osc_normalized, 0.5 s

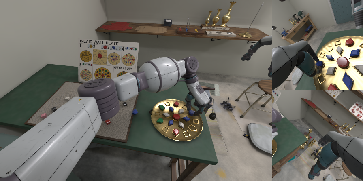R 643 -613 1140, 0 0 -100, 100 0 0, 119, tips 21 -13 152, 30 130 154, 6 130 155. L 605 -367 890, 0 -4 -100, 84 55 -2, 9, tips 23 -36 153, 24 -76 155, 9 -55 79. Base. Camera 206 -9 1433, 74 -8 -67, -11 -99 0

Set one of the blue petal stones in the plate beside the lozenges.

[0.000, 0.000, 0.000, 0.000, 0.000, 0.000, -1.00, 0.000, 0.000, 0.000, 0.000, 0.000, 0.000, 0.000, 0.000, 0.000, 0.002, 0.001, -0.016, 0.000, 0.000, 0.000, 0.82, -0.008, 0.080, 0.018, -0.009, -0.071, 0.019, 0.000, 0.000, 0.000, 0.000, 0.000, 0.000]
